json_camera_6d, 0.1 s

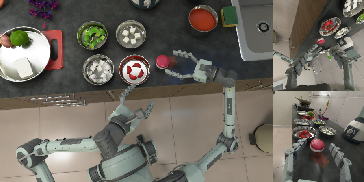R 160 -127 866, -87 -32 37, 40 -90 17, 82. L 18 21 725, 42 -52 74, -75 -66 -4, 82. Camera 915, 0 -18 -98
{"right": {"position": [0.160, -0.127, 0.866], "rotation": [-0.276, -0.296, -0.915, 0.402, -0.900, 0.169], "gripper": 0.082}, "left": {"position": [0.018, 0.021, 0.725], "rotation": [-0.515, 0.537, 0.669, -0.747, -0.664, -0.042], "gripper": 0.082}}

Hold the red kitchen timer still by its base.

{"right": {"position": [0.154, -0.127, 0.884], "rotation": [-0.276, -0.295, -0.915, 0.402, -0.900, 0.169], "gripper": 0.082}, "left": {"position": [0.018, 0.021, 0.725], "rotation": [-0.318, 0.683, 0.658, -0.850, -0.513, 0.121], "gripper": 0.082}}
